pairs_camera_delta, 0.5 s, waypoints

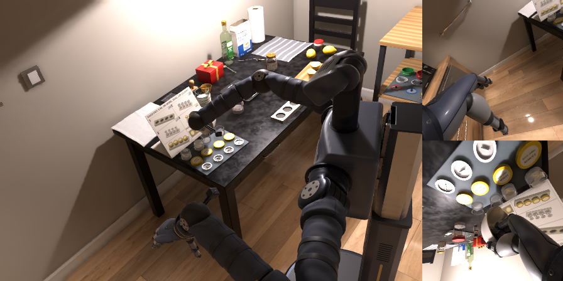R -6 -119 1712, 39 -59 71, -34 62 71, 0, tips 15 39 124, 22 55 124, 4 50 125, -12 49 122, -27 50 108. L -87 297 1026, 15 78 61, 84 23 -49, 96, tips 15 12 123, 21 -106 124, 4 -106 125, -13 -107 122, -28 -104 102. Base. Camera 1875, -15 -78 -61

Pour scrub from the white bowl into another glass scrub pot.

R: rotation rx=+0.2 ry=-0.1 rz=+0.1 grip=+1 thumb thumb_x=-4 thumb_y=+25 thumb_z=-12 index index_x=-1 index_y=-12 index_z=-5 middle middle_x=+0 middle_y=-6 middle_z=-3 ring ring_x=+1 ring_y=-4 ring_z=-2 little little_x=+1 little_y=-3 little_z=-1 | L: position x=+0 y=+0 z=-1 | base forward=+0 left=+0 turn_left=-0.1
